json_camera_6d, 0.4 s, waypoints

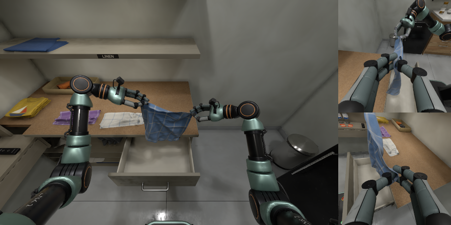R 122 4 634, -78 4 63, 34 -81 48, 0, tips 0 -3 145, 12 4 147, -12 1 147. L -109 -47 565, 90 21 39, 11 75 -66, 0, tips 0 4 146, 12 -2 147, -12 -2 147. Base. Head 0 45. Camera 1490, 0 -70 -71
{"right": {"position": [0.122, 0.004, 0.634], "rotation": [-0.528, -0.584, -0.617, 0.340, -0.811, 0.477], "gripper": 0.000, "thumb": [0.000, -0.003, 0.145], "index": [0.012, 0.004, 0.147], "middle": [-0.012, 0.001, 0.147]}, "left": {"position": [-0.109, -0.047, 0.565], "rotation": [0.430, -0.632, -0.645, 0.113, 0.746, -0.656], "gripper": 0.000, "thumb": [0.000, 0.004, 0.146], "index": [0.012, -0.002, 0.147], "middle": [-0.012, -0.002, 0.147]}, "base": [0.000, 0.000, 0.000], "head": [0.002, 0.787]}

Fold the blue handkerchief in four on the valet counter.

{"right": {"position": [0.126, -0.002, 0.620], "rotation": [-0.639, -0.536, -0.552, 0.302, -0.835, 0.461], "gripper": 0.000, "thumb": [0.000, 0.021, 0.130], "index": [0.012, -0.016, 0.136], "middle": [-0.012, -0.019, 0.135]}, "left": {"position": [-0.118, -0.029, 0.582], "rotation": [0.449, -0.624, -0.640, 0.129, 0.754, -0.644], "gripper": 0.000, "thumb": [0.000, -0.024, 0.129], "index": [0.012, 0.017, 0.136], "middle": [-0.012, 0.019, 0.135]}, "base": [0.000, 0.000, 0.000], "head": [0.002, 0.788]}
